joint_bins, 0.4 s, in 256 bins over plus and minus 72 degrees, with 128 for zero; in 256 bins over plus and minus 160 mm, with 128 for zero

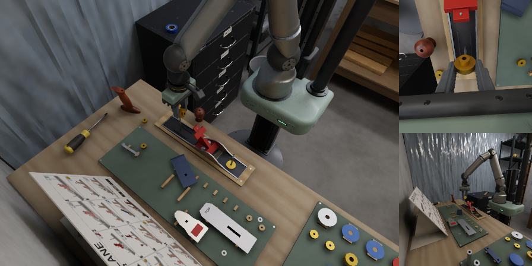R joints 39 16 19 119 -6 46 -107, 425 -163 944, 0 0 -100, 100 0 0, 29. Torso joints 482. Base. Camera 846 237 1639, -46 -34 -82, -62 78 3

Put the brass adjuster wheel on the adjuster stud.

125 130 128 132 126 123 133 63 128 128 128 128
